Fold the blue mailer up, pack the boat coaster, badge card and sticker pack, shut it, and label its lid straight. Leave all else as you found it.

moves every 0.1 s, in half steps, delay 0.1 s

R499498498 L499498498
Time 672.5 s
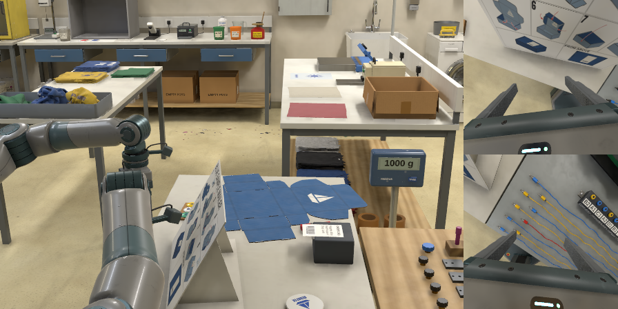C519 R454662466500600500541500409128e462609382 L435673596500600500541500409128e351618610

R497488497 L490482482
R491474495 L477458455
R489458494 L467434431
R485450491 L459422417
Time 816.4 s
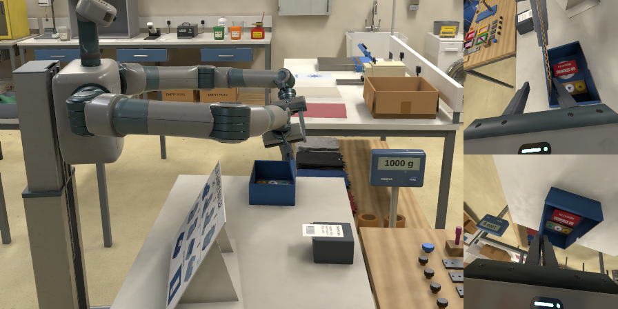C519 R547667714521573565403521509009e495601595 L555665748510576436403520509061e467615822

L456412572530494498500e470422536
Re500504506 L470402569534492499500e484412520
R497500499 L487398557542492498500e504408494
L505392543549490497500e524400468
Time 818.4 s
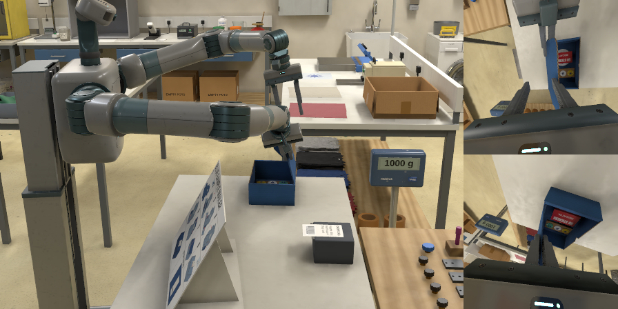C519 R546668715521573565403521508009e495600596 L549636733522598498403522508060e480579799

L454564504
R504496498503504501500 L462580503e498538520
L475588502e500540515
L487588501
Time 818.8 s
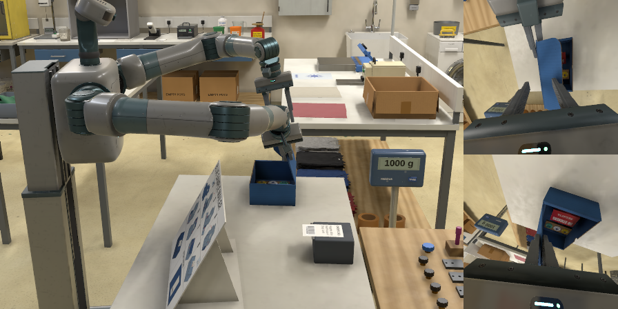C519 R546668714521573565403521508009e495600596 L542644733521598498403521509060e479583804

R500496500 L493572499
L496548500
hold
hold
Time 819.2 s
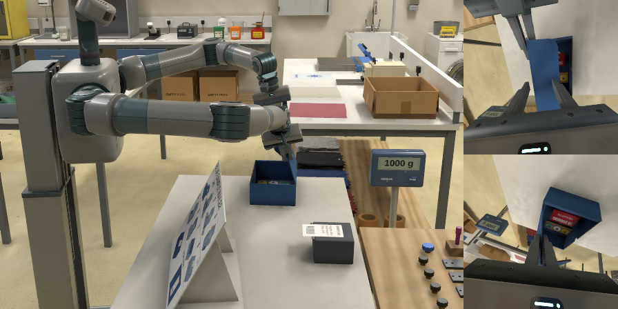C519 R546668714521573565403521508009e495600596 L540656733521598498403521508060e479588805

hold
L498502501
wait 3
R496494502
hold
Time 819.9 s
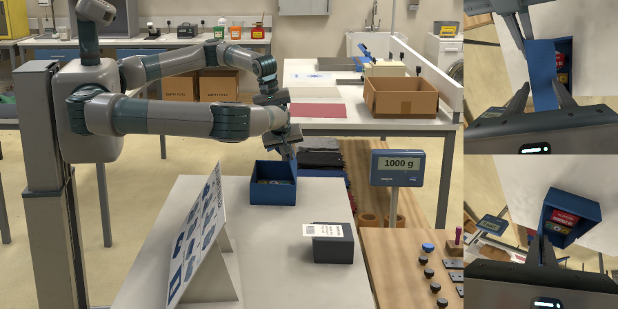C519 R547668714521573565403521508009e495600596 L540657733521598498403521509060e479589805

hold
R497496503500500500540 L498500501500500500503
R497496503500500500540
R498498501500500500540
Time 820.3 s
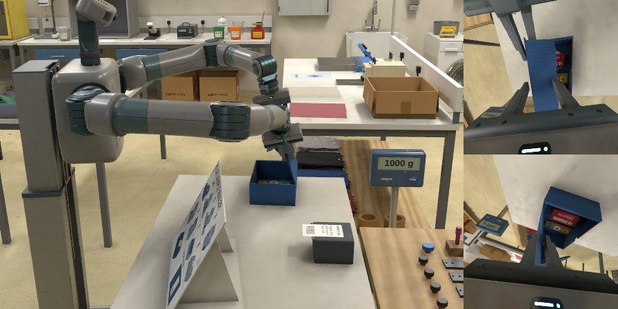C519 R547668714522573565403521508035e495600596 L540657733520598498403521509064e479589805

R496498502501500502513
hold
R497498499500502500500
hold
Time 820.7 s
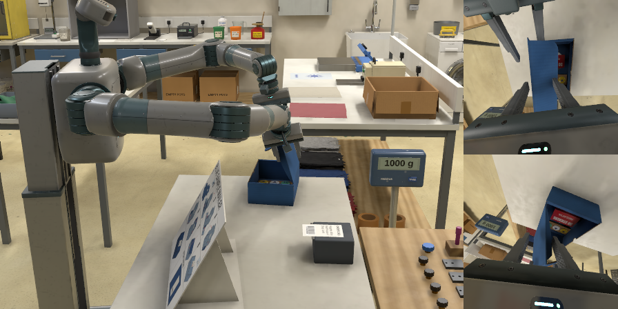C519 R546667715521573565402521508061e495600596 L540657733520598498402520509064e479589805

R503498492496506500500
R506498484492510501500
R494498466486512502500
R478496446481510501500 L501502502
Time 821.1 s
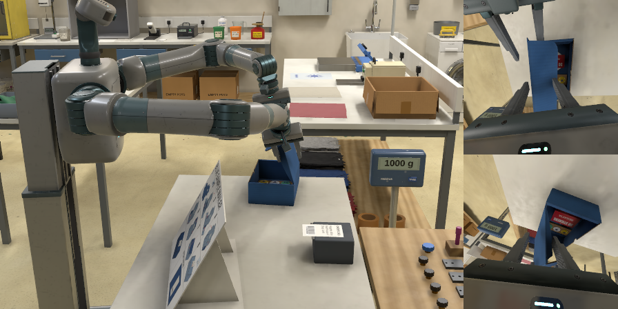C519 R547667713523574563403521511061e495599596 L540657733520598498402520509063e479589805

R471496430477508503500 L500504504502504499500
R475492419477506503500 L497506508502508499500
R479488403479504502500 L490508508
R486486393484504504500e467472436 L486512508
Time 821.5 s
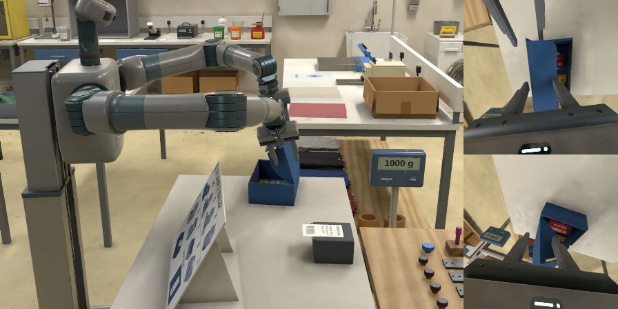C519 R543667702525581553403521513061e493593592 L540657733520598498403520511063e479589806

R525496409498504510500 L483514507499502498500
R569514443509504516500 L481514506
R602534486515504520500 L482516503
R610550519517504519500 L483518505
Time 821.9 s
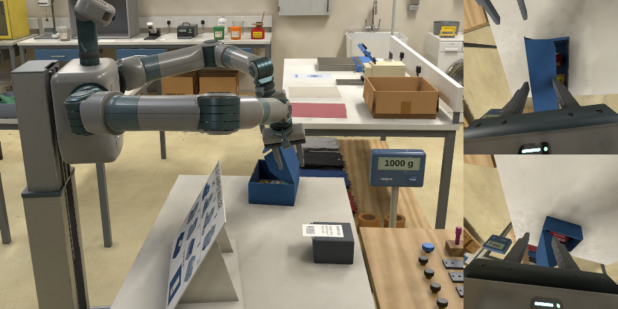C519 R549667689521583551402516515061e489592584 L537659734521598497403521512063e478591808

R589560558514504514500 L483518505
R563564589509504505500 L482518503
R537566610504504498500 L482518503
R523566623502506495500 L482518503
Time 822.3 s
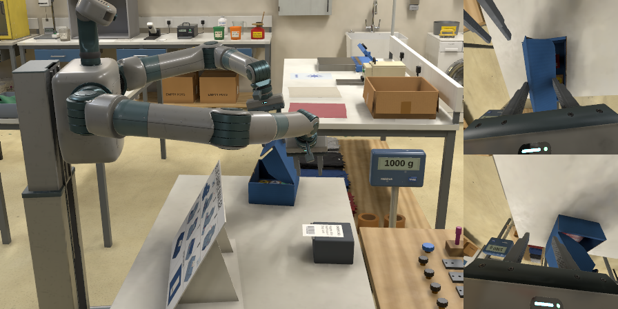C519 R563677698515581557402507517061e495605595 L535662735521598497403521512063e477592810

R516568628e527540623 L484516502
R510566624500504494500e520538620 L486516502501500497500
R498548594 L487516501
R486528560 L487520501500500496500
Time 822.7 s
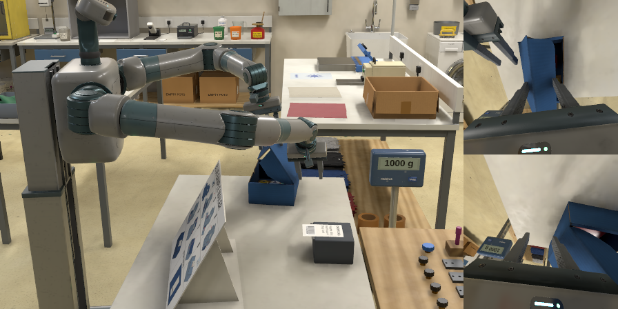C519 R566687717518580557402509519061e500611614 L532665735521598497403521512064e476593811

R486510528 L483528501499500492500
R489502511 L480538500499500487500
L478544500498500484500
L481548501497500482500
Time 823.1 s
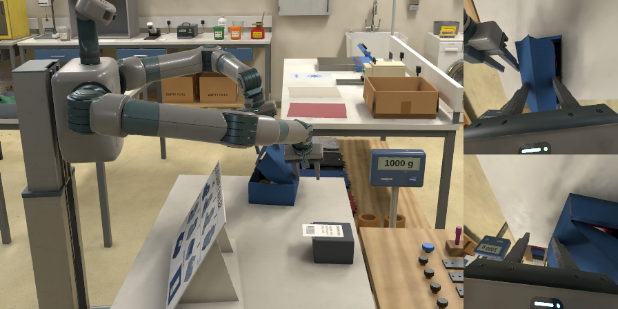C519 R565690722519580556402510519060e501612620 L530669735526597497404526512064e475595813

L483548501497500482500
L486546502498500484500
L485540500497500488500
L485538500498500496500
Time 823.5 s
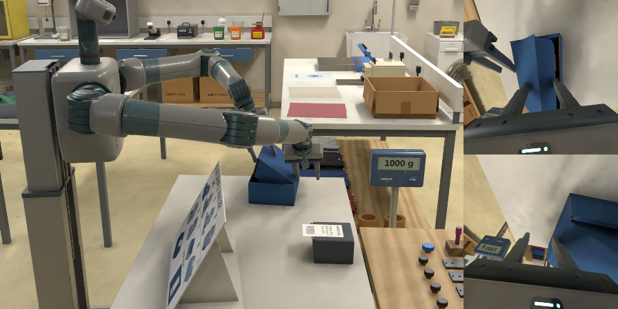C519 R565690722519580556402510519060e501612620 L527677736535593496407536512065e473601817

L484532502499500509500
L484530502503500523500
L486526502504500531500e521496472
L487524501505500537500
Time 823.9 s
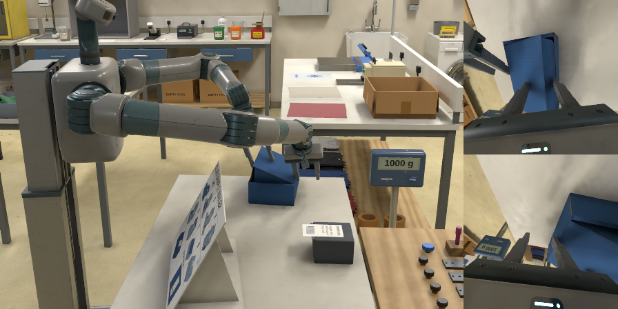C519 R565690723519580556402510519060e501612620 L525682736531595496406531512064e472604817

L489522500505500537500
L491520499505500537500
L493518499504500535500
L493514499503500533500
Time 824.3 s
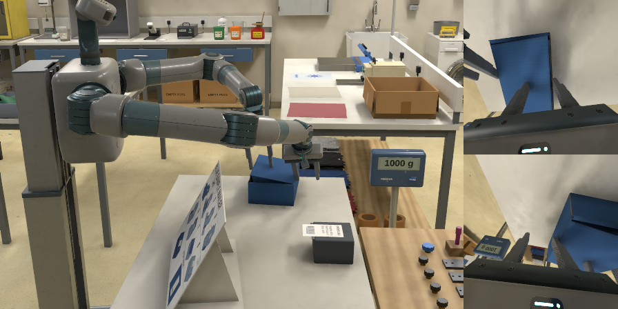C519 R565690723519580556402510519060e501613620 L523686737511599499401511513063e476603812

L495512498501500523500
L497512497502500514500
hold
L497504499
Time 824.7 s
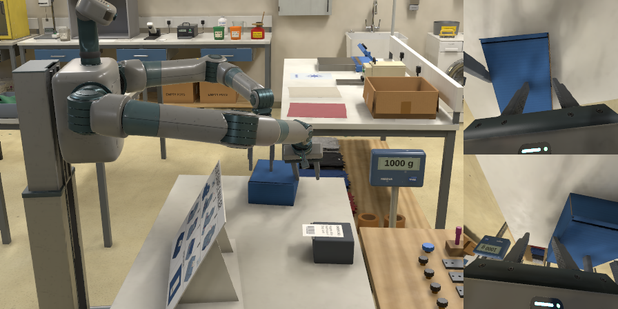C519 R565690723519580556402510519060e501613620 L523688736498600500401498513063e479605807

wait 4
R497498499
hold
hold
R506490498 L497488499
R512480493 L498472494
R512454476494502500500 L502444478495502493500
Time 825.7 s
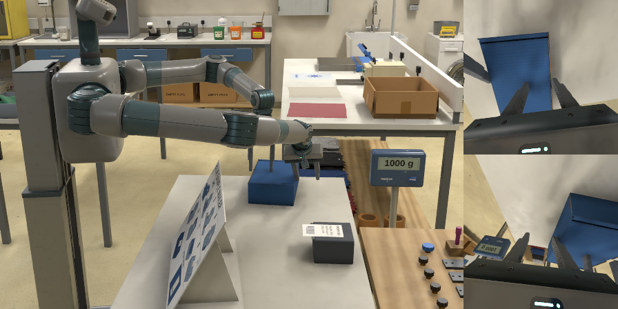C519 R565690723519580556402510519061e501613620 L523688736497600500401497513063e479605807

R502428458486502502500 L504426453489506485500
R491412441478500505500 L510440414480512474500e505482491
R482408432471500508500 L513466380472518464500e512504486
R475412424465500515500 L517494359467520457500e512530478
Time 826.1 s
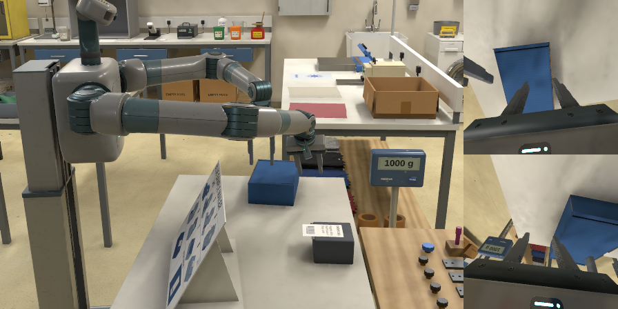C519 R566681717519584551402510520061e501605618 L524679730504600495401505516063e479601807

R472418416458502520500 L519508349464522454500e513546475
R468420412454502524500 L520512346463522453500
R465422415452502524500 L517512343463522453500
R469442437464502517500 L517512343463522453500
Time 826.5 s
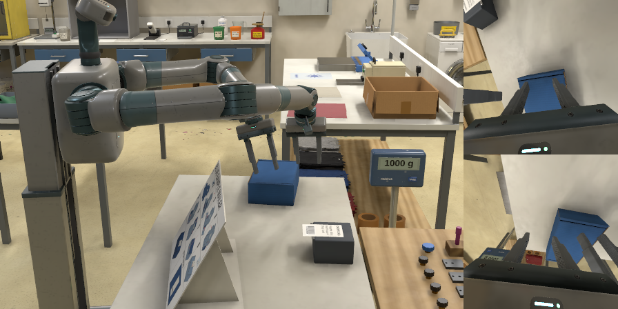C519 R562668705511594533402505518061e500590618 L527679707526594476408531523063e481606803

R481466465 L517512343463522453500
L518514345463522453500
R498496494496500502500 L520516344462522451500
L519516347462522451500
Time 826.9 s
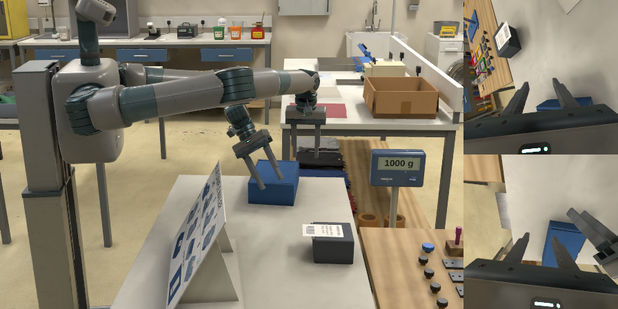C519 R559661697504598518402501519061e500583621 L530682682544578454423558525063e483620795

L518514350463522453500
L518514350463522453500
L518514352463522453500
L518516352463522453500
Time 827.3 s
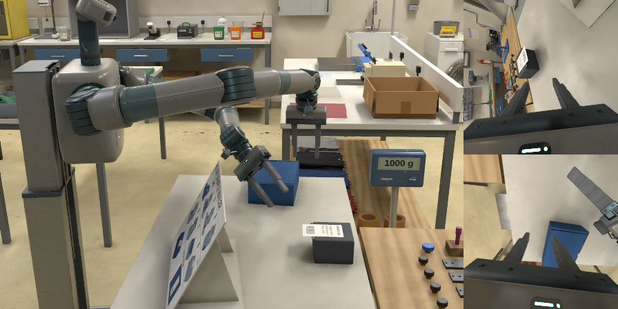C519 R559661697504598517402500519061e500583622 L534684658554553435443580519063e482641785

L517516359466520454500
L514514382470516460500
L509512412477512471500
L504508448486506482500
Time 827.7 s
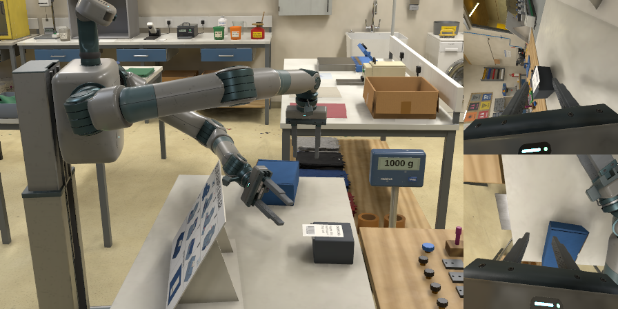C519 R559661697504598517402500519061e500583622 L537686634555526421466594507063e474663769

hold
L500502494
L498502501499500498500
L498500501
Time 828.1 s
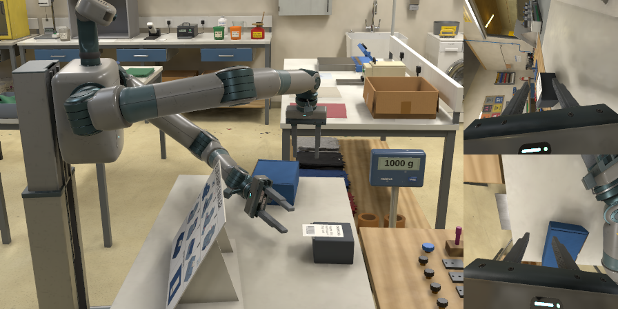C519 R559661697504598517402501519061e500583622 L538687628554517418474596503063e469671762

hold
L507500497500500500460
L521504493500502500460
L536506487500502500463
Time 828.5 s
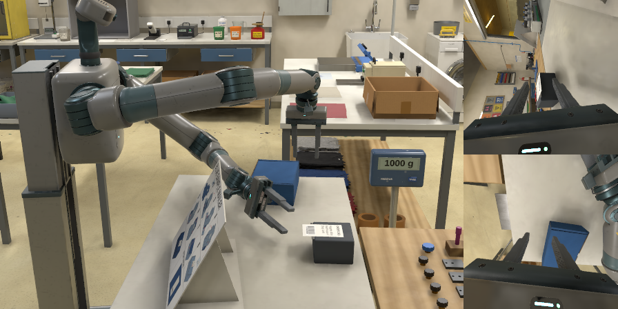C519 R559661697504598517402500519061e500583622 L538688628554517418474597503059e469671762

L542508482
L542506476
L539504469
L532500467
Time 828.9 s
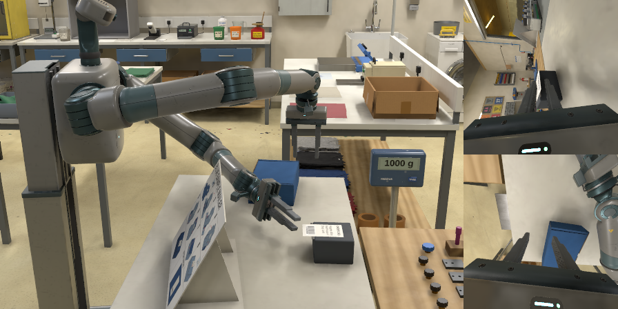C519 R559661697504598517402500519061e500583622 L545689625553517417474597503022e471669757

L524500475
L515500485
hold
L501498497
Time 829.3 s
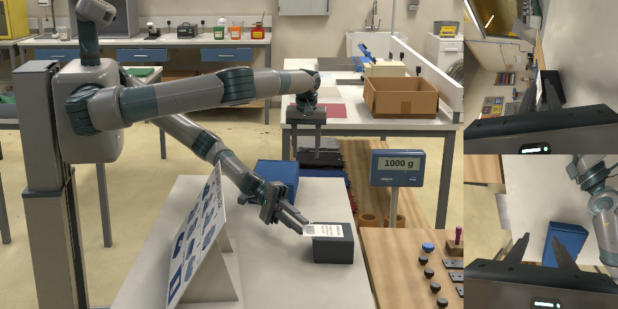C519 R559661697504598517402500519061e500583622 L549690620553517417474597503022e473667750

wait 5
L499498503
hold
hold
R473514513494500502460 L499496503500500500478
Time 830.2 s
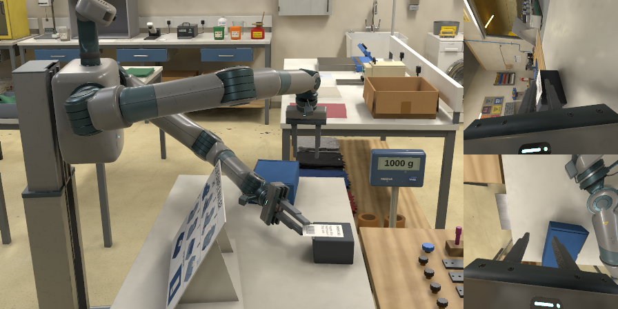C519 R559661697504598517402500519061e500583622 L550690620553517417474597503022e473667750

R452530526486500504460
R433544537482500503460e504496550 L496498502
R430552540480500504480
R428552541480500504500 L497508503
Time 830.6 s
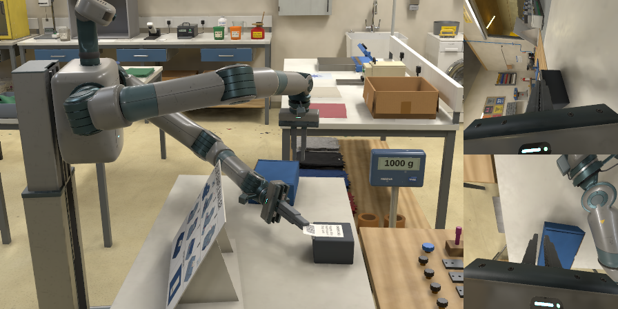C519 R552666701502599510402500519000e500583626 L550688620554515417476597502001e473667750

R430550536480500504500 L497502503
R448534526 L496490502
R471518514492500501500 L494474502503500501500
L493444503500500489500
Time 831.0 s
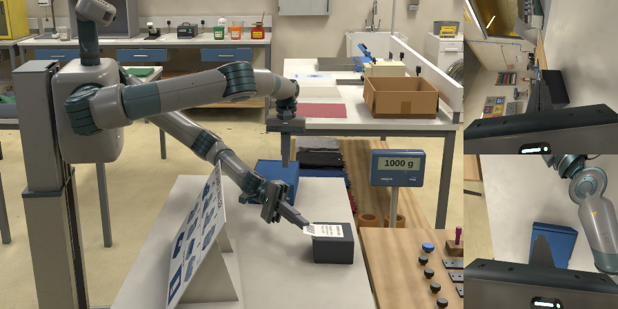C519 R542673706500600501402500519000e500583634 L550688620554516417475597502000e473666750

L488420507499500477500
L474424537497500477500
L460442571498502484500
L451460601
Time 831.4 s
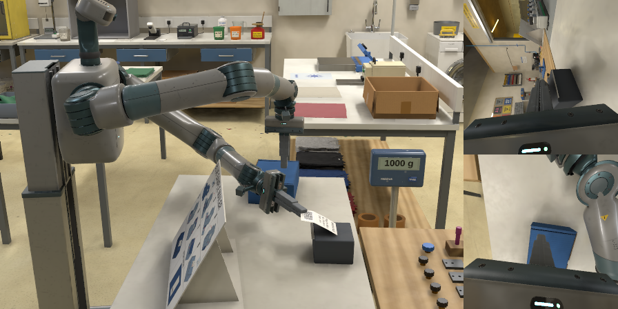C519 R542674706500600500402500519000e500583636 L548677623555510417484599502000e474666753

L447468611
L444470614499502498500
L444472614
L444472614499504498500
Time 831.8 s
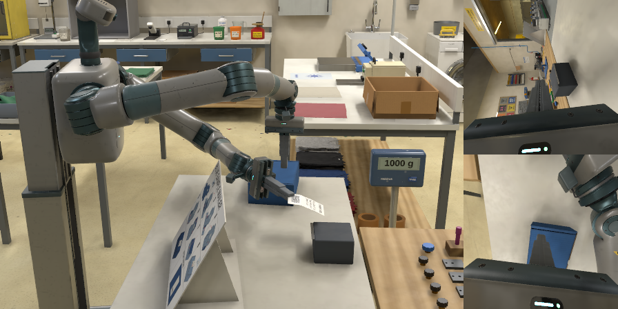C519 R542674706500600500402500519000e500583636 L540672641555509417487599502000e471666773

L444472614
L444472614
L441472613
L441472613499504498500
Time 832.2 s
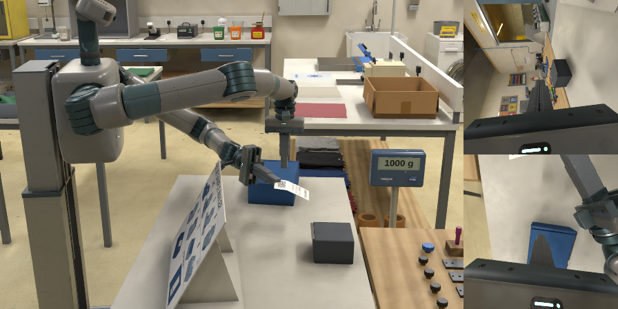C519 R542674706500600500402500519000e500583635 L531668659554509416487599502000e466663793

L443474613
L446474614
R497498499 L448476615
L460484616500504500500
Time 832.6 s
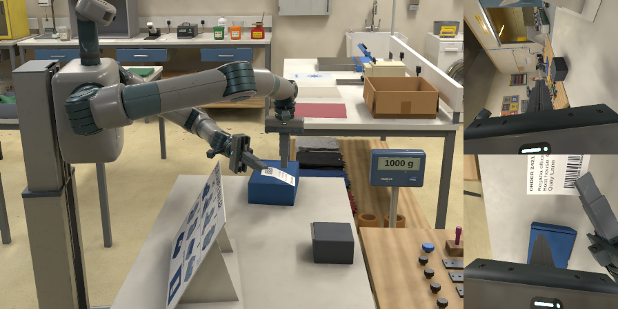C519 R542674707500600500402500519000e500583635 L522664678553508415488599502000e457659812

L474496619
L492512620499504498500
L505524621499504498500
L513530620499504498500
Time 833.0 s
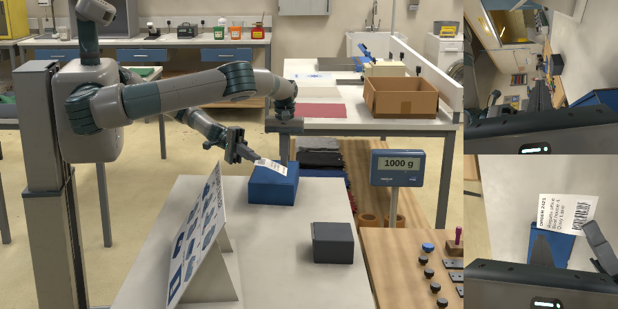C519 R542674707500600500402500519000e500583636 L519664698551508415488599502000e445653828

L518532620499504498500
L520534620
L520534622499502498500
L516534621499502498500
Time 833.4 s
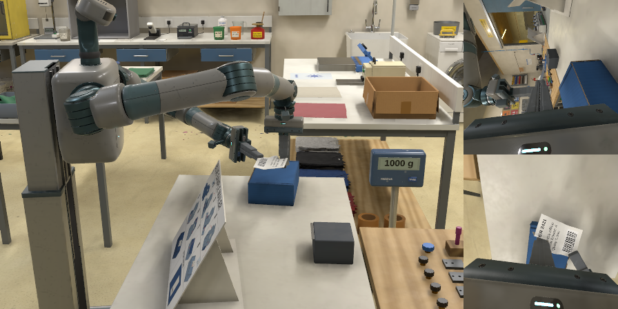C519 R541674707500600500402500519000e500583636 L522669717550507413489599502000e434649837

L517530614499502498500
L512522582
hold
L502502514
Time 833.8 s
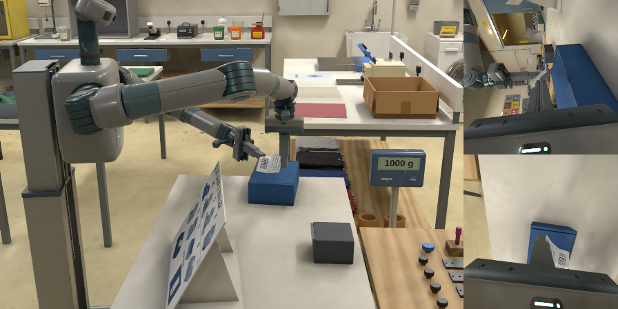C519 R542674707500600500402500519000e500583635 L525674734549506413490599501000e426647842

hold
hold
L497498499
hold
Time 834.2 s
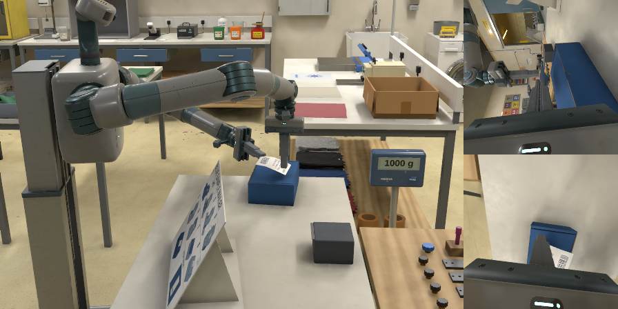C519 R542674707500600500402500519000e500583635 L525674735549506413490599501000e426647843

L498498501502496499500
L496498502503492501500
L497498503503486501500
L496498506503482501500
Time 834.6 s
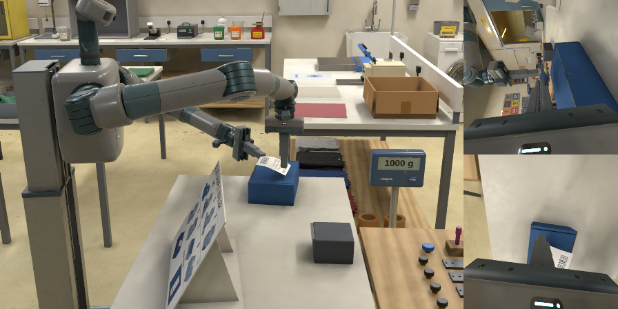C519 R542674707500600500402500519000e500583635 L525674736551507414489599502000e425647843

L495498509503480501500
L496500510503480501500
L496500510503480501500
L497500508503482501500
